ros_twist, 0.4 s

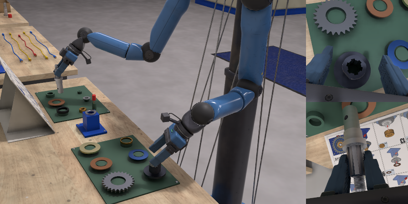R 585 -514 161, 62 -10 -78, 19 98 2, 26. L 477 236 85, 62 -32 -72, -46 -89 0, 78. Base. Camera 1062 1208 782, -46 -79 -40, -87 49 3

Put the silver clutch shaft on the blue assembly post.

right_twist: {linear: {x: -0.031, y: 0.218, z: 0.032}, angular: {x: 0.00, y: 0.11, z: -0.32}}
right_gripper: {position: 0.000}
left_twist: {linear: {x: 0.000, y: 0.000, z: 0.000}, angular: {x: 0.00, y: 0.00, z: 0.00}}
left_gripper: {position: 0.078}
cmd_vel: {linear: {x: 0.000, y: 0.000}, angular: {z: 0.000}}
